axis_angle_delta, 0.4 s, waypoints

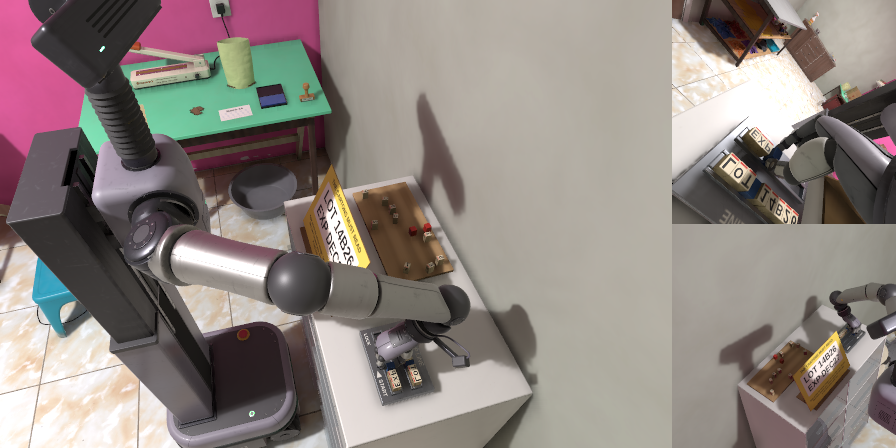R 434 -352 47, -1 1 -100, -100 0 1, 5, tips 14 26 104, 13 50 105, 6 38 52, -8 36 46. Base. Camera 264 -672 899, 14 63 -76, 97 -23 -2

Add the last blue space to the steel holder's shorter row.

position: 0.0 -0.3 -0.7; rotation: -0.12 -0.92 0.38 0.1; gripper: 0.0; thumb: 0.0 0.8 -0.2; index: 0.1 -0.9 -0.3; middle: 0.0 0.0 0.0; ring: 0.0 0.0 0.0
base: 0.0 0.0 0.0
